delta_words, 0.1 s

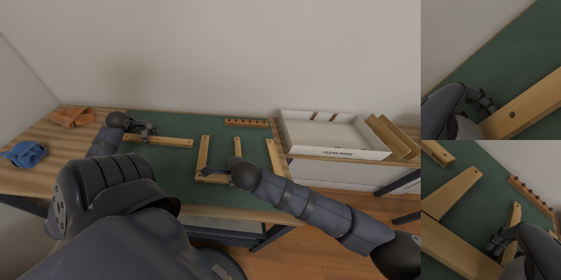R 81 528 296, 0 100 0, 8 0 100, 57, tips 15 10 124, 24 82 126, 7 82 125, -10 40 66, -22 39 59. L -297 535 509, 0 100 0, -13 0 -99, 39, tips 15 -20 124, 24 -74 125, 6 -75 125, -10 -40 66, -22 -39 59. Base. Camera 561, 0 73 68, 100 0 0

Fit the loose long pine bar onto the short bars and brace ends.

R down 8 near 1 close 1t500500500i500500500r500500500l501500499 L up 10 close 21t502469491i498516497m499515496r500500497l501500497 B500500500
